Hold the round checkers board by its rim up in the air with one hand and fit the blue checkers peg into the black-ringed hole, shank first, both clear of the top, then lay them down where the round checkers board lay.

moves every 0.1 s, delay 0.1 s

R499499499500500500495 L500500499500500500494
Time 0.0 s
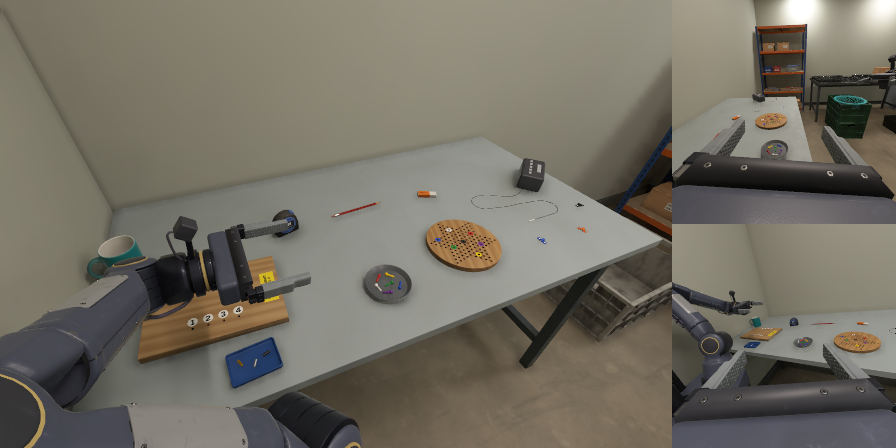C539 R604596296424508564565510576110e602558205 L483594350592507540539512409110e447550262

R500501501499501501500 L504501502
R500504504499501503490 L510504507499500502488
R500508509497502506500 L520508513498499503500
R501512514495504509484 L531512520497498504486
R501514517494505510500 L537515525496498506500
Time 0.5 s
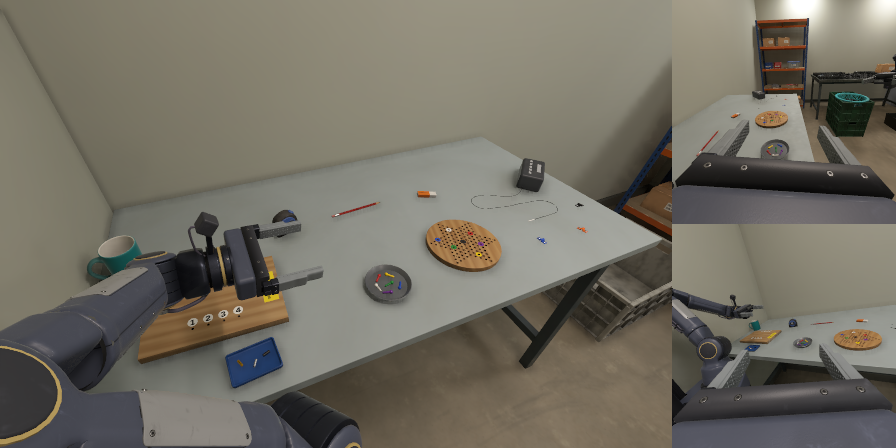C539 R605598299425506566566517573094e603559207 L489596354591511540539511409092e448548265

R500516518494506511495 L541517528495499507494
R500516519494506512500 L543518529495498507500
R501516518494506512495 L542518528496498506494
R501516518494506512500 L542517527496498506500
R500516518494506512495 L542517528495498507495
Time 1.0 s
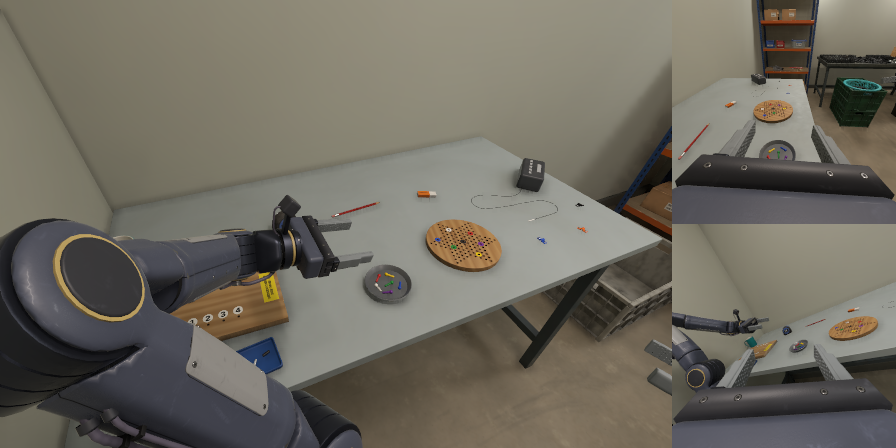C539 R605607309432498573567540563084e608564212 L512606369588525541540508409080e453543283

R500516519494506512500 L542517529495498507500
R501516518493506512495 L541516528496498506494
R501516518493506512500 L542516528496497506500
R501516518494506512495 L543517528496497506494
R501517518494506512500 L542516528496498506500
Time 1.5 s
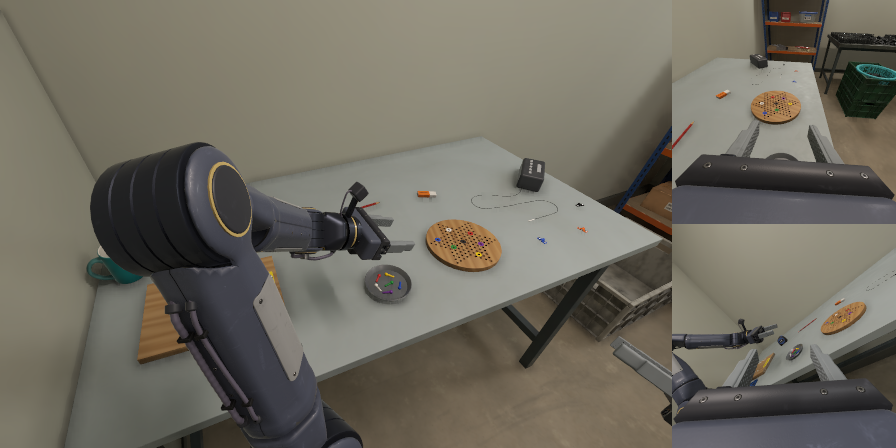C539 R606616320442493581561562549069e611571218 L536616385582540541542505410063e467540304

R501517518494506512494 L542516528496498507494
R501516518494506512500 L542516528496498507500
R501516518494506512495 L542516528496498506494
R502517518494506512500 L542516529496498506500
R502517518493506512495 L542515528496498506494
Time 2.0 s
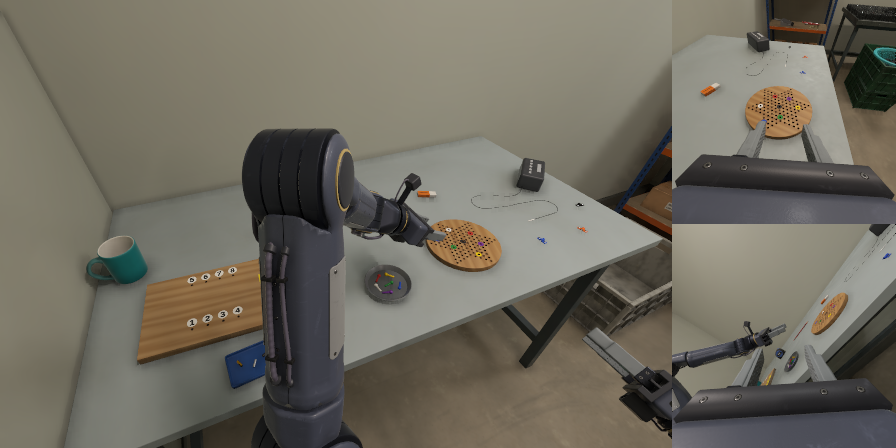C539 R606626331453490588548580535058e614578224 L559626401575553539544503410051e489543321

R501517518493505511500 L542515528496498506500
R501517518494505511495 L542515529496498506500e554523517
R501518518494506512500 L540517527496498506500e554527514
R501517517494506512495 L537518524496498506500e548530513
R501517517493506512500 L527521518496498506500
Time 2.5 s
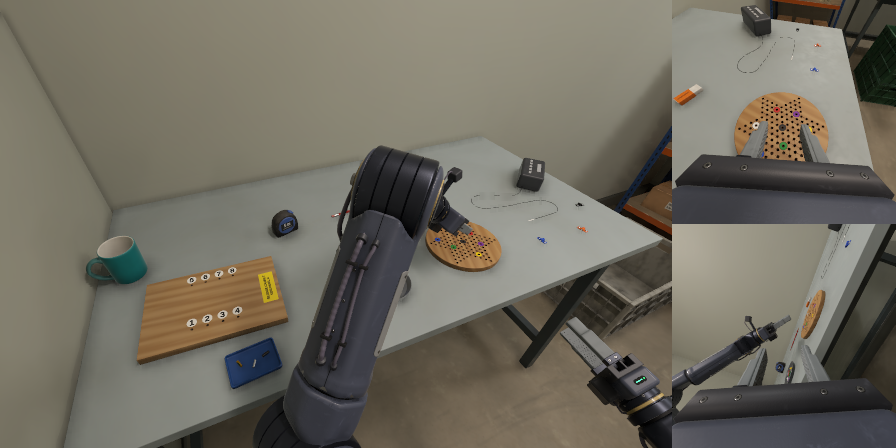C539 R607636341465492593532593520043e615585231 L581635415567565536547501412045e516554331

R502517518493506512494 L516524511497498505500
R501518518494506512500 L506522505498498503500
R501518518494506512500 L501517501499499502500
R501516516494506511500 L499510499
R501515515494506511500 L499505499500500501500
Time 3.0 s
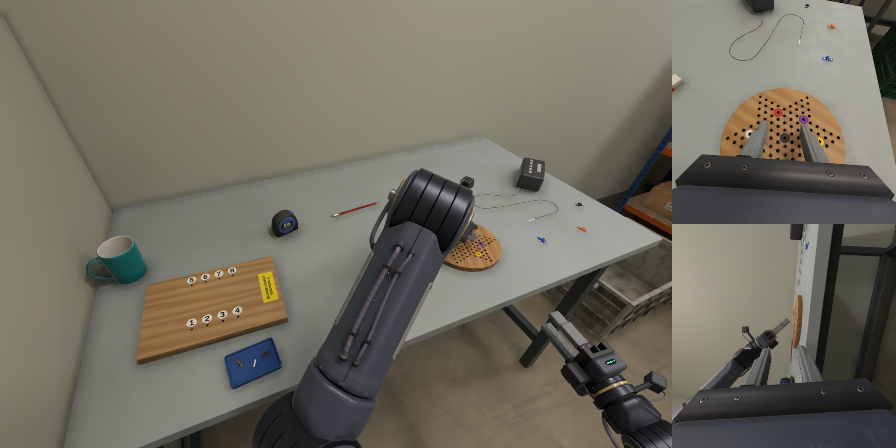C539 R608646351476497597511599506037e615593238 L588647420562571534549500413045e528565336

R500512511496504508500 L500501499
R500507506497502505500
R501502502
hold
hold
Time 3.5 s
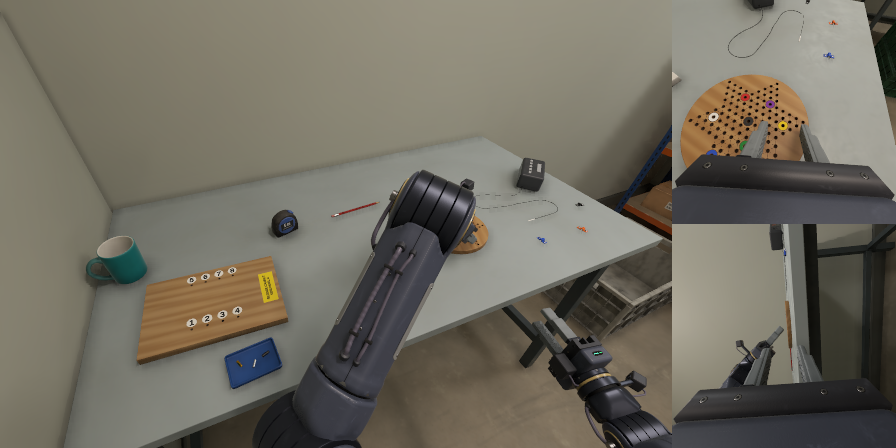C539 R609651356481500598500600500037e615597241 L588648420561571534549500413045e529565336

hold
R499499499
hold
L499498498
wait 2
L499498500
L499499504
R499500501 L497500510
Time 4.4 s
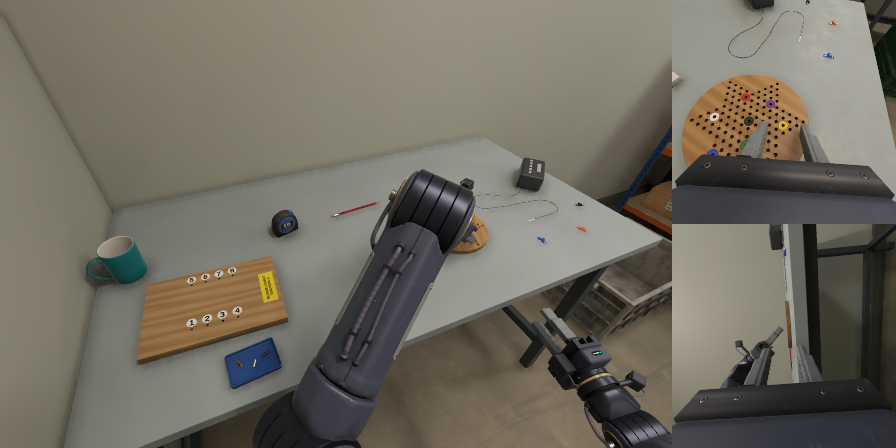C539 R609651356481500598500600500037e615597241 L588648420561571534549500413045e529565336

R498501503e497502506 L495501520
R498501504 L494501527501500499500
R498501504 L494502527
R497502504 L495503523
R497502504 L497505515
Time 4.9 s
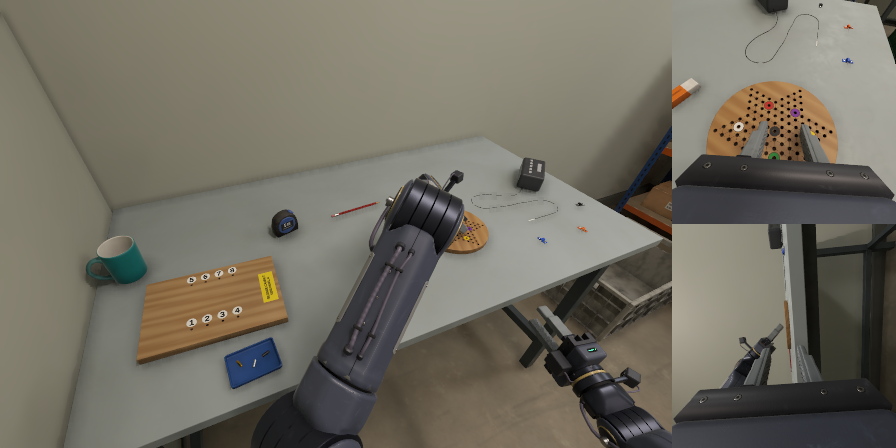C539 R608652358481500598500600500037e614597243 L585649432561571535549500413045e529573343

R498502504 L499505505
R498501504 L502504495
R498501504 L504503486
R497502504 L507503476
R497502504 L510503467499500501500
